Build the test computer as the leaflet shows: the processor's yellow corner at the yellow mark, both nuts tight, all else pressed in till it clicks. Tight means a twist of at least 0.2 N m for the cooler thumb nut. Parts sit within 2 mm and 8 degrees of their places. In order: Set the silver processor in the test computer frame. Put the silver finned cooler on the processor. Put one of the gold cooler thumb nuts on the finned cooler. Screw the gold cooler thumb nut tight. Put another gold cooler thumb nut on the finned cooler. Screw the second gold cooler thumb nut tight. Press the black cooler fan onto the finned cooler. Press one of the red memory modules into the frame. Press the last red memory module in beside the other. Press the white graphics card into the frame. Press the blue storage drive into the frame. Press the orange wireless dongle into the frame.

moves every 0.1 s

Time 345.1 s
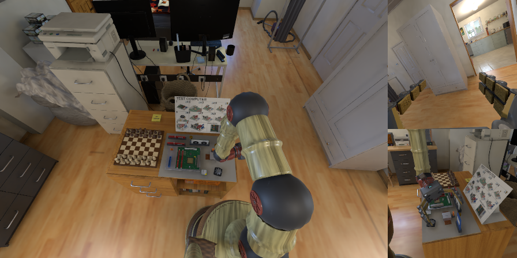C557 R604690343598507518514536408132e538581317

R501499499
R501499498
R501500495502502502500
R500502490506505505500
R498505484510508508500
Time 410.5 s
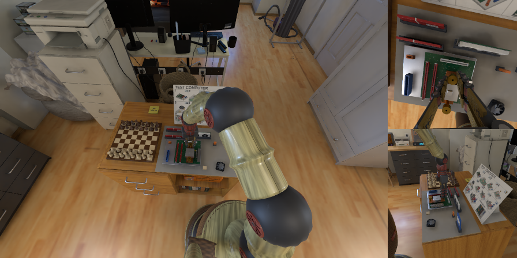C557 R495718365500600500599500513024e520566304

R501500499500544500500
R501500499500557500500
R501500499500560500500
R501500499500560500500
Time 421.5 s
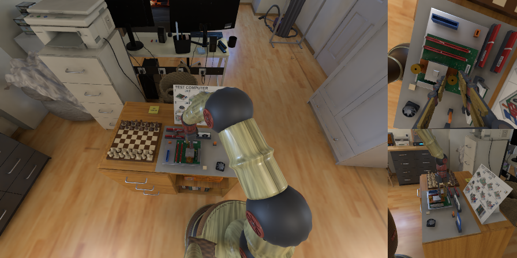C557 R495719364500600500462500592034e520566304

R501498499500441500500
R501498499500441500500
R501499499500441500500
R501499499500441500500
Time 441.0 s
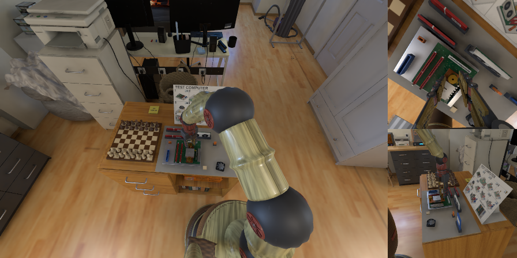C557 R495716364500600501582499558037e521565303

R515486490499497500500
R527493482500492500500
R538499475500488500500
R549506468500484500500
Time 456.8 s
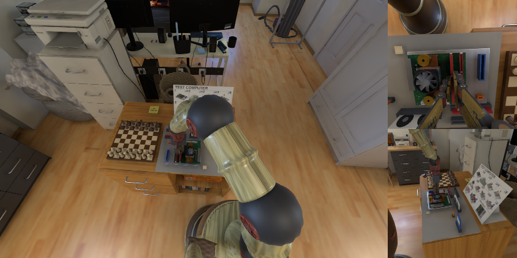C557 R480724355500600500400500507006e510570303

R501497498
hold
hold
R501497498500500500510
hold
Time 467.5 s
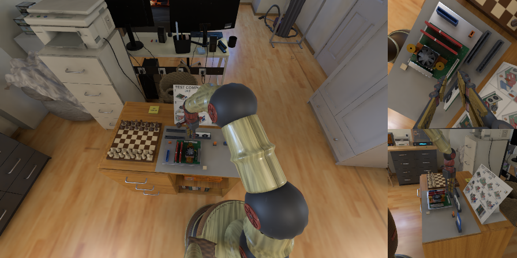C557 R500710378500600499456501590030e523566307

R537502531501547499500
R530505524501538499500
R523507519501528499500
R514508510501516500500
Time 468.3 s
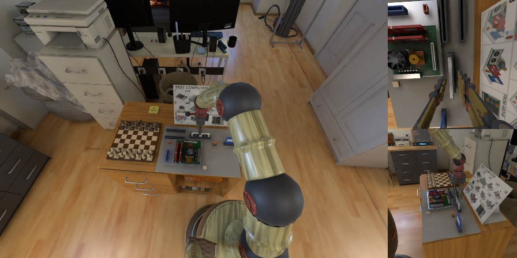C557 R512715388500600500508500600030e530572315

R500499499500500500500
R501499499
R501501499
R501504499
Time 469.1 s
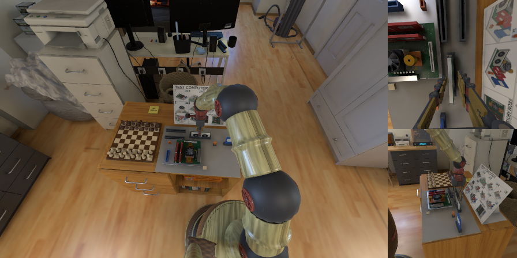C557 R512721388500600499508501600030e529575317

R501508498
R501504498500500500470
hold
hold
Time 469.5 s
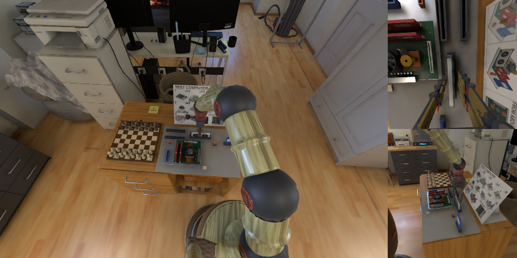C557 R512723388500600499508501600030e529577318

hold
hold
hold
hold
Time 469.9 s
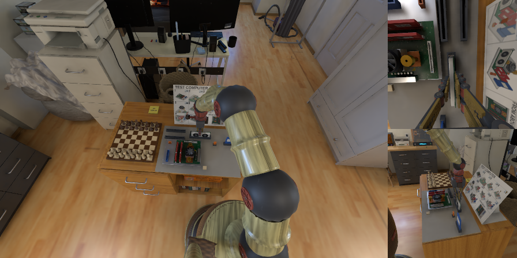C557 R512723388500600499508501600013e529577318

hold
hold
hold
hold
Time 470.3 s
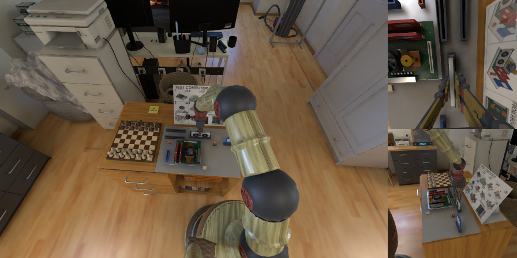C557 R512723388500600499508501600012e529577318

R501494499
R501488499
R501484499
R500483499
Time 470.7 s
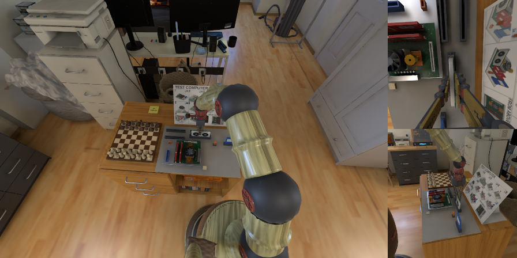C557 R512719388500600499508501600012e529575317

R500483499
R500483500500499500500
R501483499500494500500
R501484498500486500500
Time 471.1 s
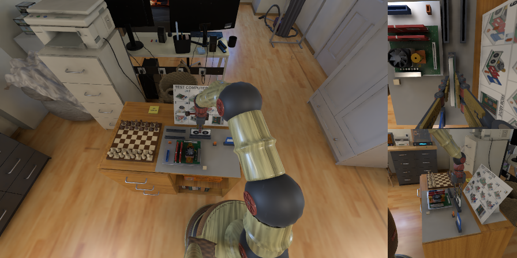C557 R512713388500600500502500600012e530571314

R499484498500476500500
R498484497500466500500
R497485496500456500500
R496486494500450500500
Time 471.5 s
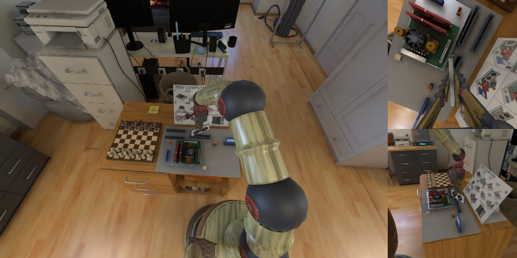C557 R511708387500600500452500588012e530568312

R493488493500448500500
R491491492499447500500
R490495491499447500500
R490497491500446501500
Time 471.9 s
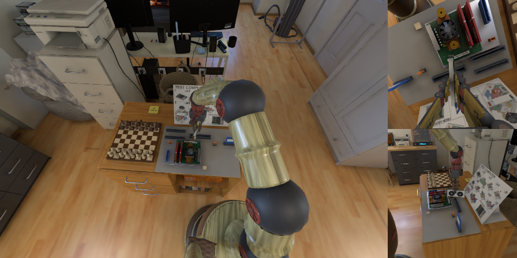C557 R507705385501600499405501532012e528566309

R490498490500446501500
R490498490500447500500
R490500490500447500500
R490501490500447500500
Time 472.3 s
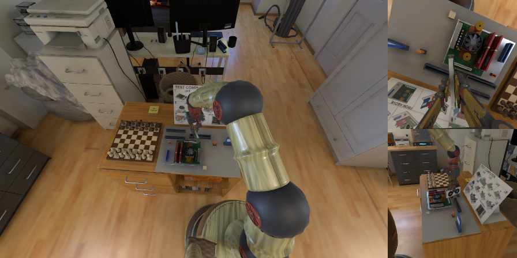C557 R502706381500600500409500458012e526565308

R491502490500447500500
R491502491500447500500
R491504491500449501500
R491505492500454501500
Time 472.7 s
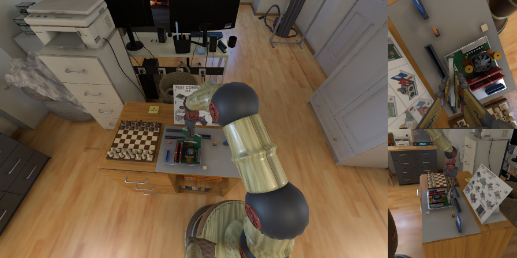C557 R498708378500600499460500408012e524565307

R492507492500464500500
R494508494500474500500
R497508496500485500500
R499507498500493501500
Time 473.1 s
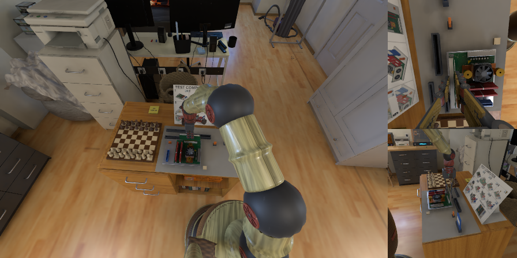C557 R496712376501600499492499400012e522567307

R500504498
R501500498501499500500
hold
hold
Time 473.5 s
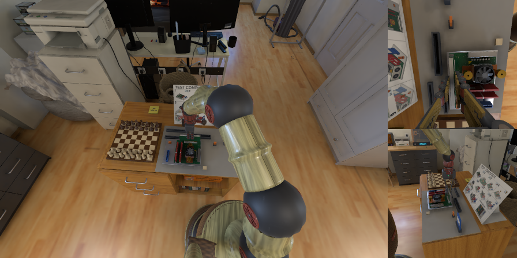C557 R496713376500600500493500400012e522567308

R501498499
R502500499
R502501499
R502501498
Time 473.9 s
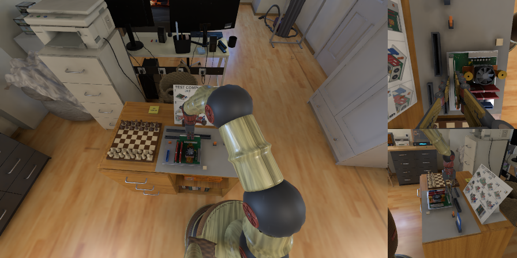C557 R496714376500600500493500400012e522568308

R501501499
R501503499
R500504499
R501505498
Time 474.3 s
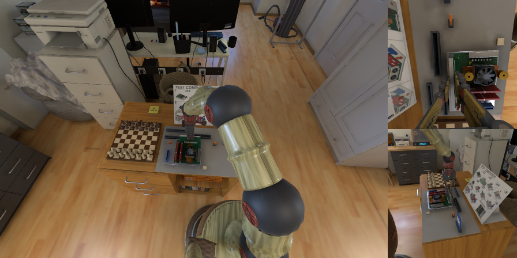C557 R496716376500600500493500400012e521569309

R502506498
R502504499
R501505499
R502507499
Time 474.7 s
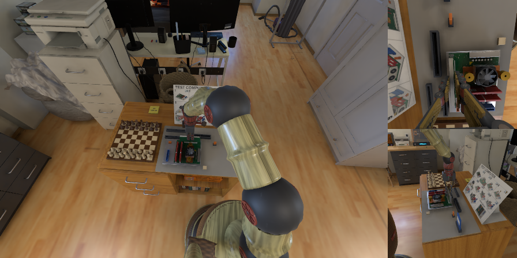C557 R496717377500600500493500400012e521570310

hold
hold
R502504499
R502500499
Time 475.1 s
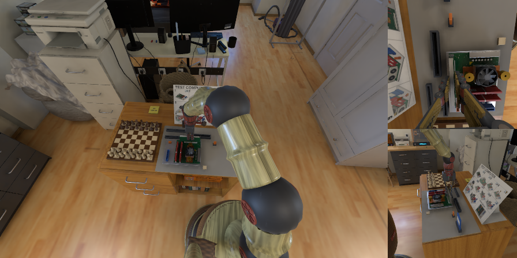C557 R496717377500600500493500400012e521570311

R502498499
R502496499
hold
hold
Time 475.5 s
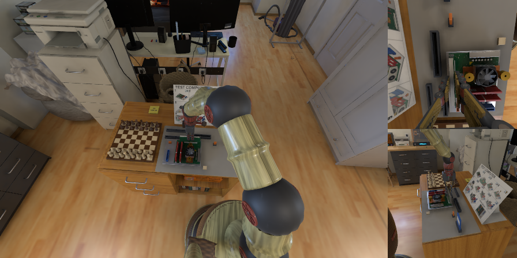C557 R496717376500600500493500400012e522569309

R502496499500500500512
hold
hold
hold
hold
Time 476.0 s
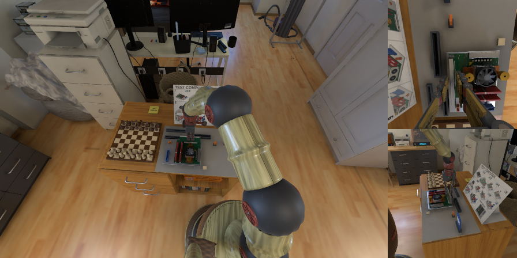C557 R496716376500600500493500400024e522569309

hold
R500495499
R500488499
R500481499
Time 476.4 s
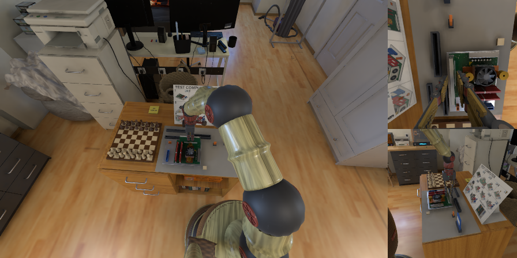C557 R496715376500600500493500400024e522568308

R501476498
R506477498
R514481498
R528486498
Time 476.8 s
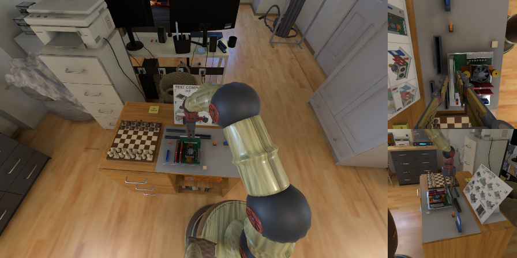C557 R498707376500600500493500400024e524563305

R542489498
R553492498
R559494497
R562495497
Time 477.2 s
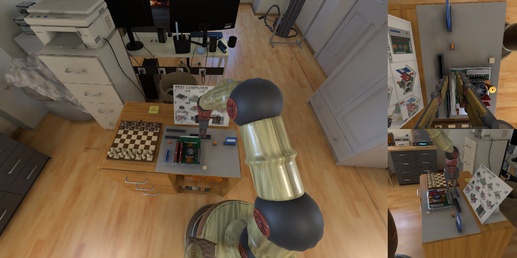C557 R518704375499600500493500400024e534559303

R563496497
R563497497
R562499497
R558500497
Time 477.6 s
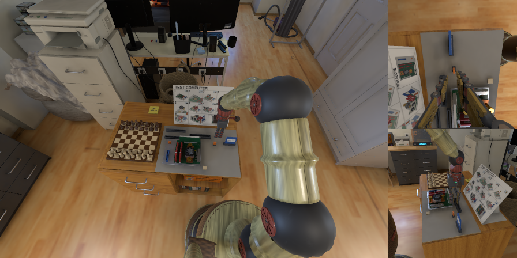C557 R542703374499600500493500400024e546557302

R552501497
R544503498500501498500
R535506498
R524508498
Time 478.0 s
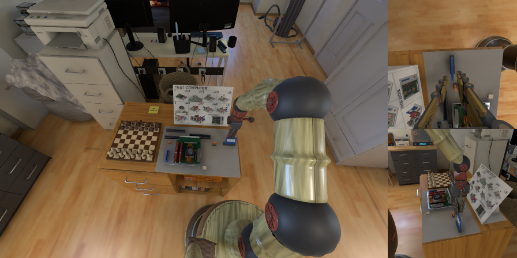C557 R560705373500600500492500400024e554558302

R513508499
R505506499
hold
hold
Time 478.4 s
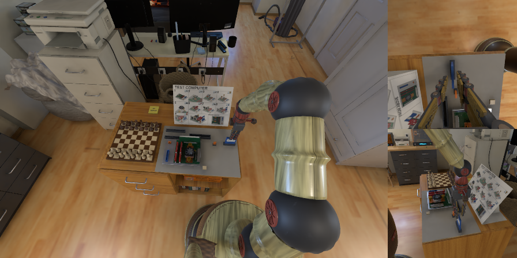C557 R564708373500600499492500400024e556560303

hold
hold
R501502499
R501505498
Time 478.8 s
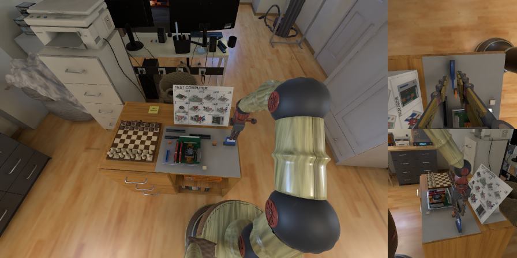C557 R564708373501600500492500400024e556560304

R501508498
R501508499
R501509499
R501509499
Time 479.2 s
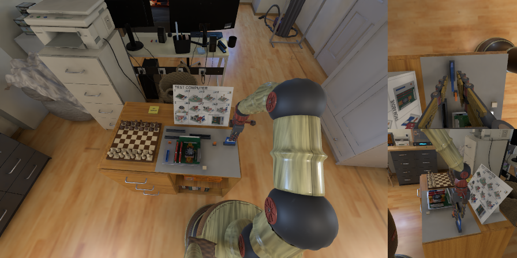C557 R564712373501600500492500400024e556562306

R501507499
R501504499500500500475
hold
hold
